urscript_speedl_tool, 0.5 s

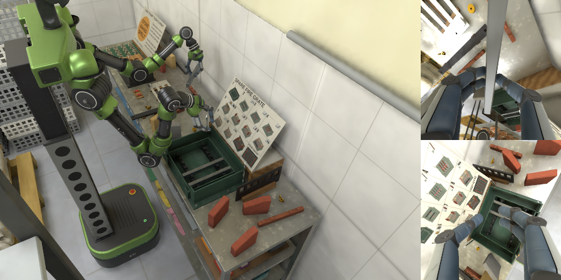R 1 872 961, 50 87 -2, -52 28 -81, 27, tips 0 -22 145, 12 22 147, -12 22 147. L -93 998 1546, -14 97 -18, 96 9 -26, 12, tips 0 15 145, 12 -14 147, -12 -14 146. Base. Camera 1247, 1 71 70, 100 -1 0

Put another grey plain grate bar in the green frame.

speedl(in_tool([-0.004, -0.005, -0.002, 0.00, 0.00, 0.00]), a=5) # right
rq_move(201) # right
set_thumb([0.000, 0.000, 0.000]) # right
set_index([0.000, 0.000, 0.000]) # right
set_middle([0.000, 0.000, 0.000]) # right
speedl(in_tool([0.005, -0.003, 0.000, 0.00, -0.01, 0.00]), a=5) # left
rq_move(255) # left
set_thumb([0.000, 0.000, 0.000]) # left
set_index([0.000, 0.000, 0.000]) # left
set_middle([0.000, 0.000, 0.000]) # left
set_base([-0.035, -0.075, 0.001])
